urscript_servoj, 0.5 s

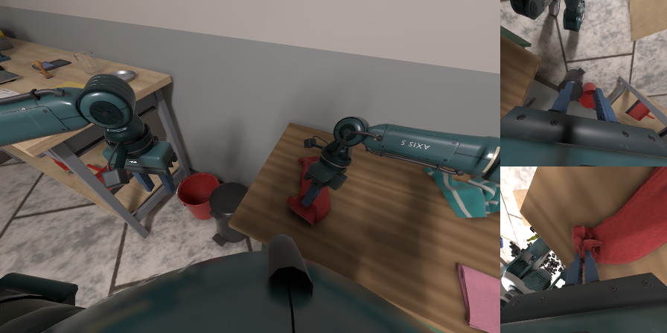R joints 83 37 -98 96 -72 75 7, 405 -103 857, -31 26 -91, 67 -62 -41, 6. L joints 87 69 -83 132 92 -94 65, 332 253 949, 0 0 -100, -3 100 0, 40. Torso joints 367. Base. Camera 108 12 1294, 67 10 -73, 15 -99 0
servoj([1.4541, 0.6518, -1.7154, 1.6786, -1.2598, 1.3156, 0.1211]) # right
rq_move(240) # right
servoj([1.5119, 1.2059, -1.4495, 2.3109, 1.5983, -1.6346, 1.1315]) # left
rq_move(162) # left
set_torso([0.367])
set_base([0.000, 0.000, 0.0000])

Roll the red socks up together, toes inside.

servoj([1.2777, 0.5495, -1.6072, 1.0768, -0.9137, 1.6186, -0.4290]) # right
rq_move(255) # right
set_base([0.000, 0.000, -0.0001])
